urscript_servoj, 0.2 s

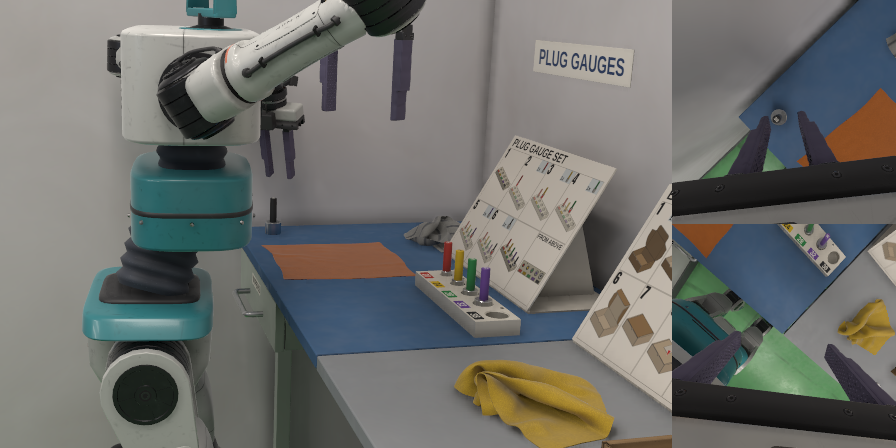R joints 123 36 -78 114 -51 105 -133, 300 -120 1198, 0 0 -100, 64 -77 0, 128. L joints 86 122 -88 124 76 -81 65, 241 584 970, 14 24 -96, 87 -49 0, 42. Torso joints 395. Base. Camera 42 -1530 1350, 15 96 -23, 99 -15 3
servoj([2.1529, 0.6228, -1.3691, 1.9932, -0.8948, 1.8267, -2.3250]) # right
rq_move(0) # right
servoj([1.5067, 2.1242, -1.5383, 2.1724, 1.3289, -1.4065, 1.1291]) # left
rq_move(171) # left
set_torso([0.395])
set_base([0.000, 0.000, 0.0000])

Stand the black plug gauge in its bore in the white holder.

servoj([2.1514, 0.6237, -1.3702, 1.9952, -0.8970, 1.8253, -2.3251]) # right
servoj([1.5129, 2.1621, -1.5520, 2.1473, 1.3167, -1.3743, 1.0537]) # left
